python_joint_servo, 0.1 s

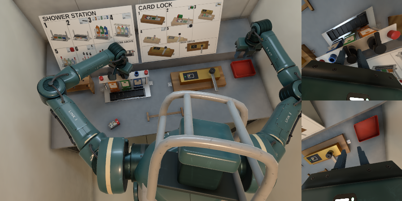R joints 84 44 -83 61 -95 90 17, 581 -357 190, 1 0 -100, 0 -100 0, 34. L joints 97 45 -112 92 -85 73 -164, 496 239 146, 0 -1 -100, 49 87 -1, 32. Torso joints 444. Base. Camera 8 100 1089, 35 0 -94, 0 -100 0
right.servo_j([1.469, 0.760, -1.449, 1.071, -1.663, 1.576, 0.303])
right.gripper.move(0.034)
left.servo_j([1.689, 0.782, -1.946, 1.611, -1.490, 1.271, -2.857])
left.gripper.move(0.032)
torso.move(0.444)
base.move(0.000, 0.000, 0.000)

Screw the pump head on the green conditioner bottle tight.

left.servo_j([1.689, 0.781, -1.947, 1.611, -1.492, 1.274, -2.876])
left.gripper.move(0.028)
